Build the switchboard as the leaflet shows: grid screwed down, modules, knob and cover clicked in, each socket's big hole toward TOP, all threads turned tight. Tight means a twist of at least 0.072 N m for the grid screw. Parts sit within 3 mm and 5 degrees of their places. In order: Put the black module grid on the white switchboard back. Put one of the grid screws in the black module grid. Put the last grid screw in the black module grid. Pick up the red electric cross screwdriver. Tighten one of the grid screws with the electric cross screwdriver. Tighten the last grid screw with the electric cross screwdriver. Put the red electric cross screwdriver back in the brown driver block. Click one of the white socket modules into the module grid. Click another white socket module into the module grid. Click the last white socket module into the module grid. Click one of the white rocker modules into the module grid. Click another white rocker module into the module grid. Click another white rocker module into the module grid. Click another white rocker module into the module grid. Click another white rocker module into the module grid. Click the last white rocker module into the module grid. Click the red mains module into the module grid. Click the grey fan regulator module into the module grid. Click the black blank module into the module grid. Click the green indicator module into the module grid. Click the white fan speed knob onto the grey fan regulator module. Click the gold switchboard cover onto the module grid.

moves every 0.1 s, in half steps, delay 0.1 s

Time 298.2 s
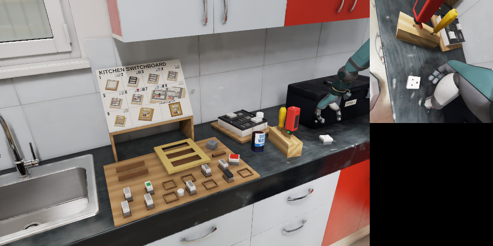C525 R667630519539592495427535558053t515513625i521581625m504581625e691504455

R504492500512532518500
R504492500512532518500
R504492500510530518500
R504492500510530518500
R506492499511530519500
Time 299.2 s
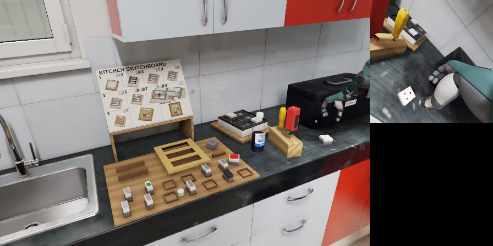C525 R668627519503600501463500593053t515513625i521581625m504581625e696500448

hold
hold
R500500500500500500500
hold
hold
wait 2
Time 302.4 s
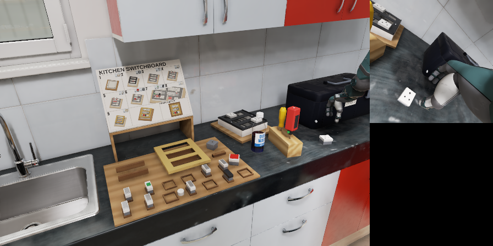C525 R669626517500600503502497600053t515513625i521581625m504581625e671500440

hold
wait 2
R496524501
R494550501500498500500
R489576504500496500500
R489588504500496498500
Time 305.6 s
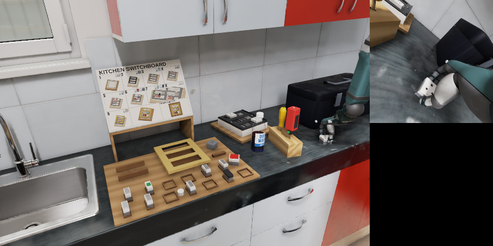C525 R666655518500600503498497600043t515516624i521574625m504574625e670518466

Rm500495499
Rt500514498i500492499m500494499
R500496500t500513498
R500488500
R500472500
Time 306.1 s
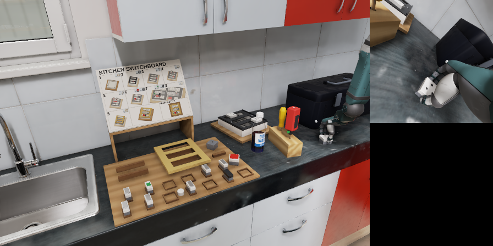C525 R666655518500600503498497600040t515518624i521574625m504574625e670518466

R500452500
R498436500
R496424499500498500500
R485416503500496500500
R466410506500490500500
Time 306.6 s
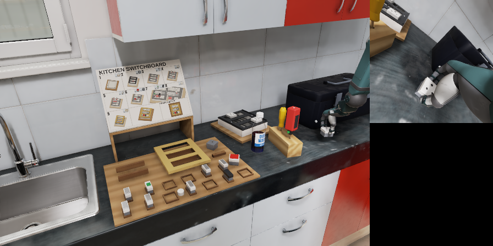C525 R665642518500600503498497600040t515518624i521573625m504573626e670508454

R448408511500486500500
R438410512500486500500
R433410513500484500500
R431410515500484500500
R431410515498484500500
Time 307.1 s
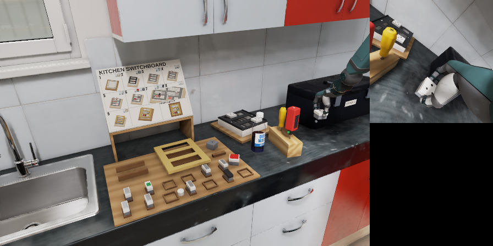C525 R653618520501600504486497599040t515518624i521573625m504573626e667498435

R429412514498486501500
R424414511500484502500
R418420508500482500500
R411428504500482500500
R403438502500480502500
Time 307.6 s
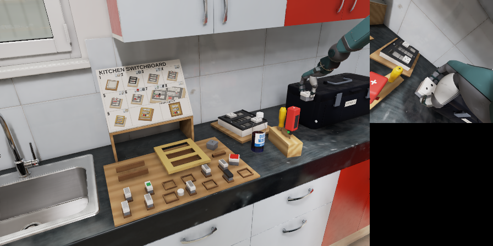C525 R634595523500600503472497596040t515518624i521573625m504573626e666495424

R398450499500480502500
R392460496500478502500
R387470490500478502500
R384482486500478502500
R385492484500478502500
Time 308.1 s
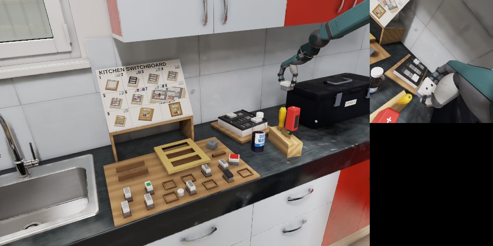C525 R608582523500600503454498589040t515518624i521573625m504573626e661495425

R389496483500480502500
R403500484500482502500
R426502485501486502500
R453502489501492502500
R477500495
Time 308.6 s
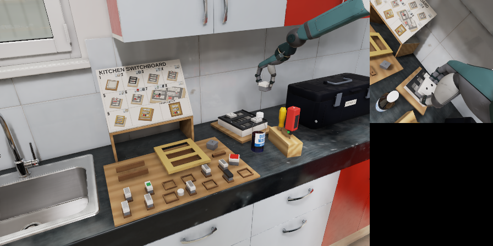C525 R583581519499600502440498580040t515518624i521573625m504573626e653498430

hold
hold
hold
hold
hold
hold
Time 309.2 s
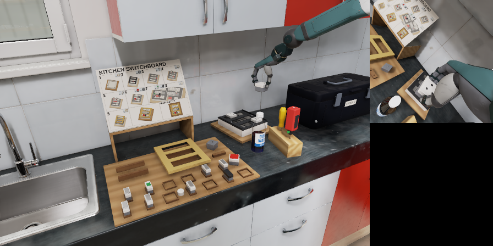C525 R580581519498600503439497579040t515518624i521573625m504573626e652499431

R500500498 B500500504
B499500516
Rm501493498 B498500534
R499498498 B497500551
B497500562
R498500499501498498500 B496500568
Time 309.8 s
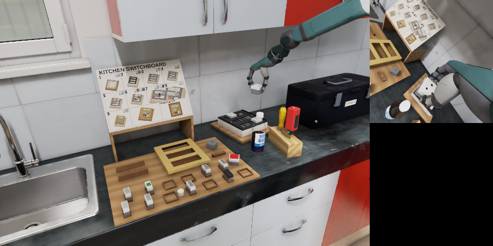C525 R571581509498600502433497574040t515518624i521573625m504573625e650499427

R498500499 B496500567
R500500500500500500500 B497500561
B497500549
R500500500 B498500534
B498500516
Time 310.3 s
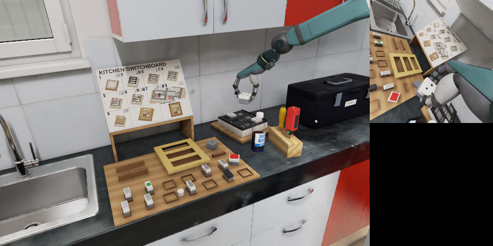C525 R553581481498600502417497556040t515518624i521573625m504573625e648499419

R501500503 B492500503
B480500498
R505498503 B471500499
B473500500
R501498498 B485500500
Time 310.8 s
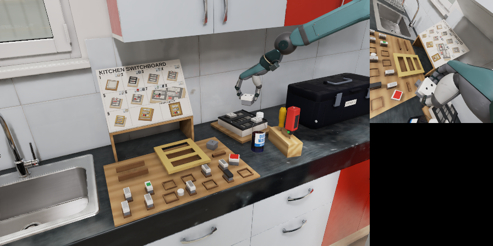C525 R558581481498600502416497554040t515518624i521573625m504573625e654499421

B497500496
B502500488
B502500478
R505498503 B502500468
B502500460
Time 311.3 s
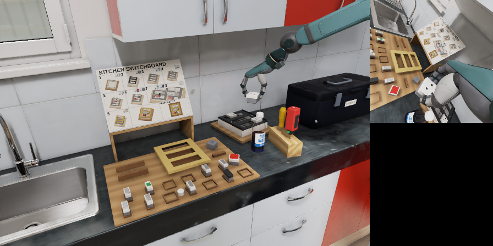C525 R563581486498600502418497557040t515518624i521573625m504573625e658499424

R497500501 B503500452
R499500502 B503500445
B504500438
R502500501 B504500432
B505500426
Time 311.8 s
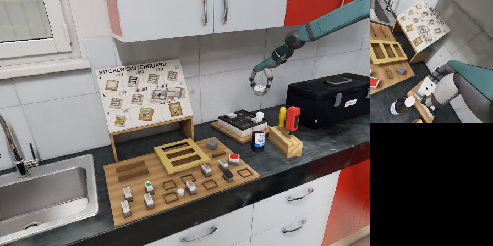C525 R578581509498600503429497571040t515518624i521573625m504573625e660499430

Rt502514498 B505500423
B505500419
R502500500500502500500 B505500417
B505500415
B505500415
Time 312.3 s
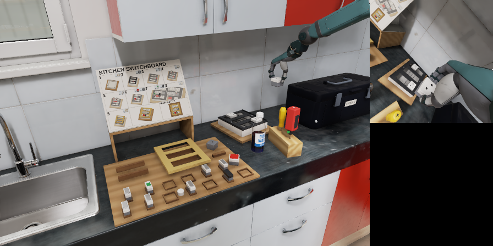C525 R608581538499600503452497588040t517518625i521573625m504573625e664499440

R500500500500500500500 B505500415
B505500417
Rt499514497 B505500419
B505500424
R500498500 B504500429
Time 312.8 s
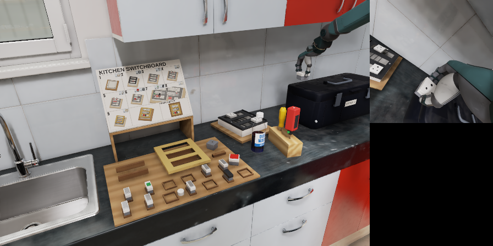C525 R648581559500600503481497598040t517518625i521573625m504573625e672499448

B504500434
B504500440
R500500500 B504500447
B503500455
B502500463
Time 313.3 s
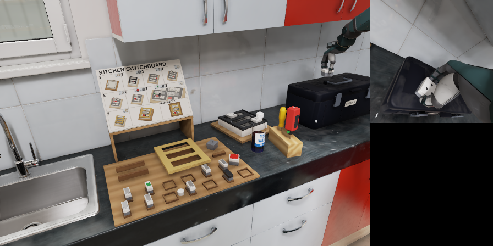C525 R682581566501600503505497600040t516518624i521573625m504573625e679499453

R499500498 B502500472
B501500481
B501500491
R498498501
hold
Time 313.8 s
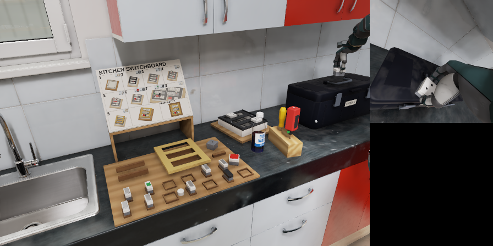C525 R695581566501600503514497599040t516518624i521573625m504573625e683499454

hold
hold
R496500498500500500500
R479500492500496500500
R456500483500492500500
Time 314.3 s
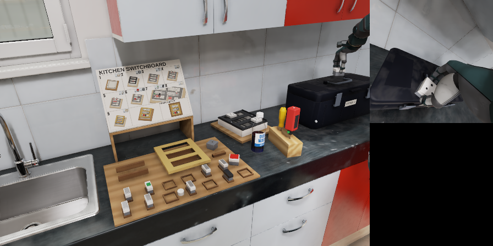C525 R694581566500600503513497599040t516518624i521573625m504573625e682499454

R431498473500486500500
R412498466500482500500
R400502466500480500500
R394506470500478500500
R391512481500476500500
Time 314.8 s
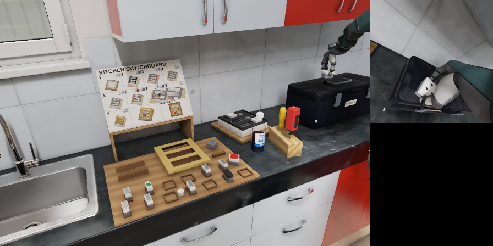C525 R674581559501600503499497600040t516518624i521573625m504573625e678496447

R389518490500476500500
R390526501498478501500
R392532512498480501500
R395538524500480500500
R398542534500482500500
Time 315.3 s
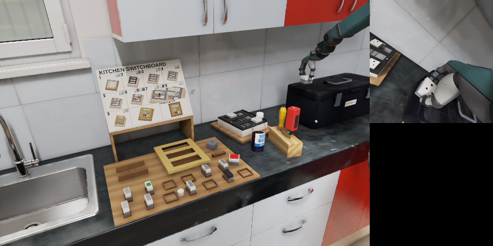C525 R647588558501600503479497598040t516518624i521573625m504573625e673497450

R405546544501486502500
R410548548501488502500
R412550551501488502500t501513498
R414552555500488500500
R417552555500490500500
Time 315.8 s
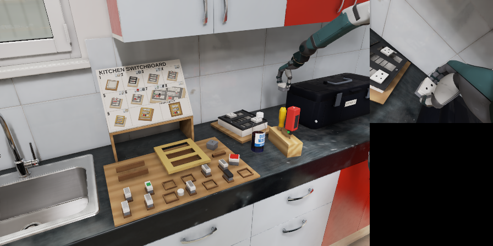C525 R623600570500600502466498594040t516518624i521573625m504573625e663506467

R419552556503490501500
R419552556503490501500
R419552556503492501500
R418552554501492502500
R418550554501492502500
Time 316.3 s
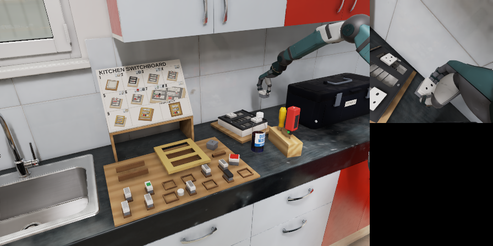C525 R602614584500600502458498591040t516518624i521573625m504573625e652524483

R421550555503492501500
R428548550503494501500
R443538541503496501500
R459526528503496501500
R479512516
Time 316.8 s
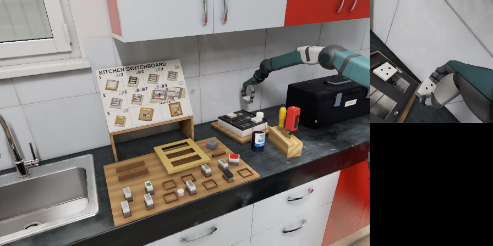C525 R584625596500600502452498588040t516518624i521573625m504573625e641550494

hold
hold
R500500500
hold
hold
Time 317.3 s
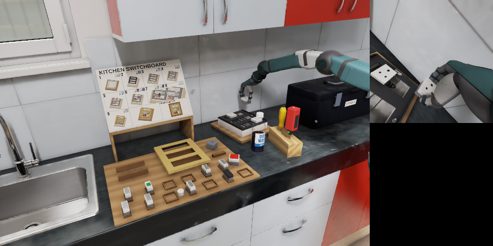C525 R583626598500600503452497588040t516518624i521573625m504573625e640556496

hold
R486510492500498500500
R470522483500496500500
R457534473500494500500
R452540469500492500500
R464542478500494500500
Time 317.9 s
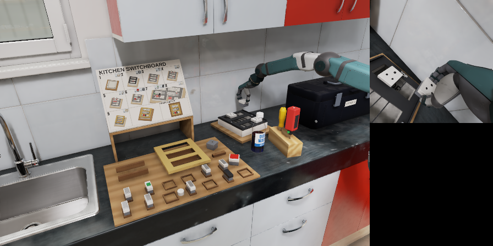C525 R577630594500600503449497586040t516518624i521573625m504573625e637558495

R481538488
R493530497
R497520499
R499518498
R500516500
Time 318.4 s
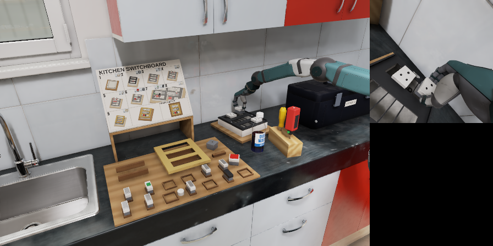C525 R572639591500600503447497585040t516518624i521573625m504573625e635563494

R500510500
hold
hold
hold
R501508502t500518497i500491498m500492497
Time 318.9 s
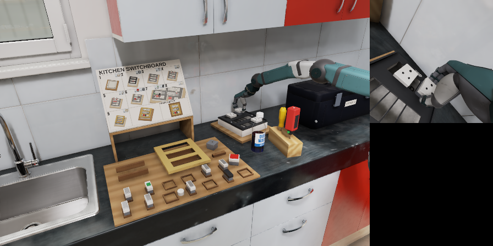C525 R572641591500600503447497585040t516518624i521573625m504573625e635564495

R501514502t500519496i500490498
R500516500
R500514500
hold
R500506500
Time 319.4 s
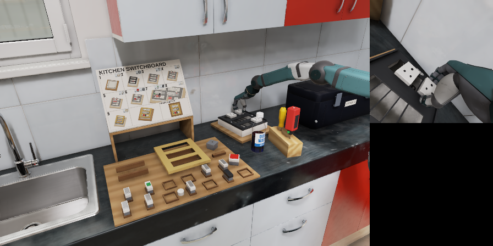C525 R572644591500600503447497585040t516518624i521572625m504572625e634566495

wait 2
Rt500510499i500495499m500496499
Rt500499500i500499500m500499500
Rt500498500i500502500m500502500
Rt500496500i500504500m500504500
Rt500494500i500508500m500508500
hold
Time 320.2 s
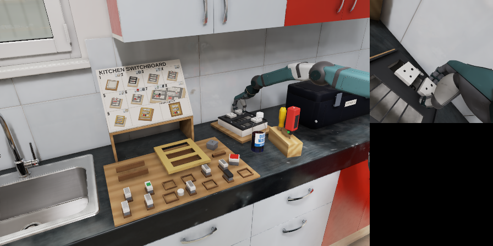C525 R572644591500600503447497585045t516516624i521576625m504575625e634566495

Rt499494500
hold
R502504499t499495500
R502500499
R500490500
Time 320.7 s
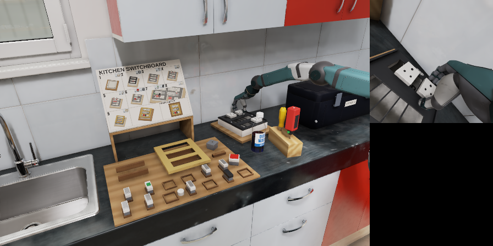C525 R572644591500600503447497585055t515511624i521581625m504581625e634566495

R500474500
R505466492496500498500t500502500
R513472480491500494500t500503500
R518482472485500491500
R520490468484500489500t500502500
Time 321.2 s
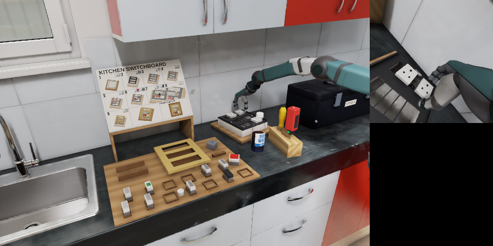C525 R574638588502600499447502585056t515511624i521581625m504581625e635561494

R514498474487500491500
R508506486
R502516496
R500524500499500498500
R500528500
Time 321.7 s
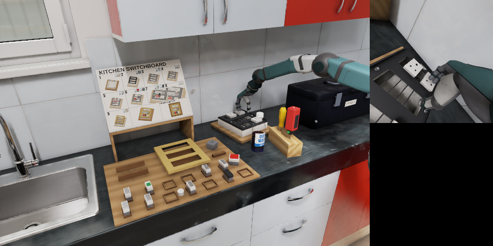C525 R577640584507599492447511584055t515512624i521581625m504581625e635558494

R502530499
R502532499
R502532499496500498500i500502501m500501501
R501530494m500502501
Ri500505501m500503501
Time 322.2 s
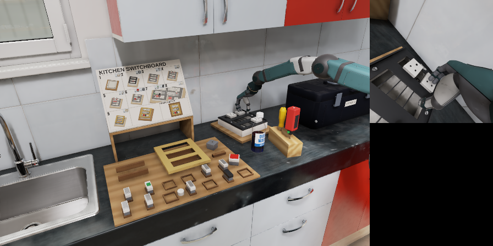C525 R576641585505600494447508585052t515512624i521578624m504579625e635559494

Ri500506501
R502518496i501506501m500504501
R502496496i501507501
R501474497i501506501
R500456500i501505501
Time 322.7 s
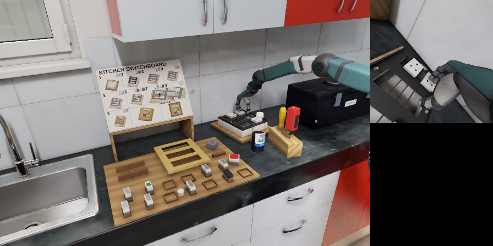C525 R576640584506599492447510584056t515512624i521583626m504583626e635558494

R502456499i500498500m500499500
R504478500
Ri499496499
hold
R500500500i500499500m500499500
